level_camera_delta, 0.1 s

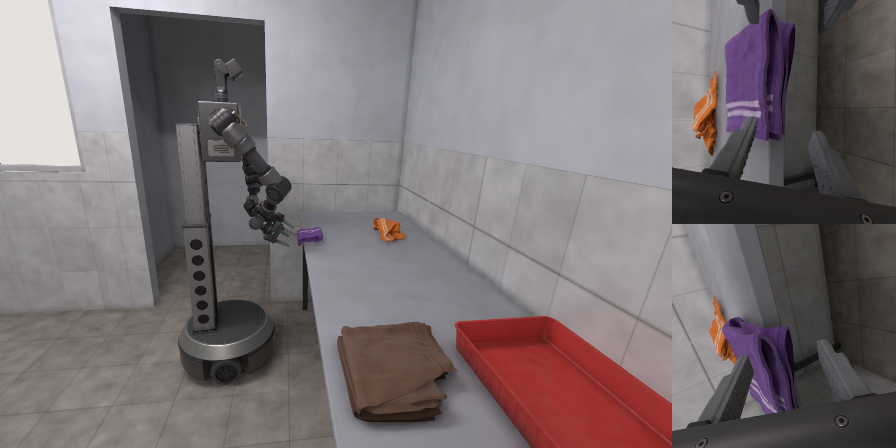R -226 627 1657, 87 47 13, -46 88 -7, 64. L -248 618 1776, 85 47 -24, -45 88 13, 52. Base. Camera 638, 1 30 95, 100 -4 0

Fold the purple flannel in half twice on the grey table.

R513502503500500500512 L513504500500495500506 B500500500
